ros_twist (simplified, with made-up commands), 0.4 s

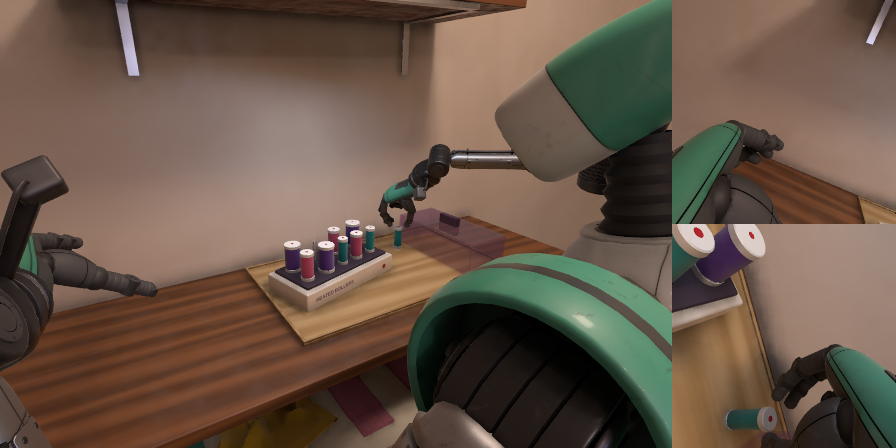R 661 -303 85, 16 -32 -93, 91 42 1, 30, tips 15 25 124, 24 69 125, 6 70 125, -10 41 65, -22 40 59. L 450 409 260, 49 -73 -48, -87 -43 -24, 96, tips 15 12 123, 21 -106 124, 4 -106 125, -13 -107 122, -28 -104 102. Base. Camera -8 452 452, 73 -59 -35, -63 -78 -1

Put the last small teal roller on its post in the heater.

right_twist: {linear: {x: 0.002, y: 0.002, z: -0.043}, angular: {x: 0.00, y: 0.00, z: 0.00}}
right_gripper: {position: 0.026}
right_thumb: {thumb_x: 0.000, thumb_y: 0.000, thumb_z: 0.002}
right_index: {index_x: 0.002, index_y: 0.002, index_z: 0.001}
right_middle: {middle_x: 0.000, middle_y: -0.002, middle_z: 0.001}
right_ring: {ring_x: 0.000, ring_y: 0.000, ring_z: 0.005}
right_little: {little_x: 0.000, little_y: -0.002, little_z: 0.002}
left_twist: {linear: {x: 0.000, y: 0.000, z: 0.000}, angular: {x: 0.00, y: 0.00, z: 0.00}}
left_gripper: {position: 0.096}
left_thumb: {thumb_x: 0.000, thumb_y: 0.000, thumb_z: 0.000}
left_index: {index_x: 0.000, index_y: 0.000, index_z: 0.000}
left_middle: {middle_x: 0.000, middle_y: 0.000, middle_z: 0.000}
left_ring: {ring_x: 0.000, ring_y: 0.000, ring_z: 0.000}
left_little: {little_x: 0.000, little_y: 0.000, little_z: 0.000}
cmd_vel: {linear: {x: 0.000, y: 0.000}, angular: {z: 0.000}}
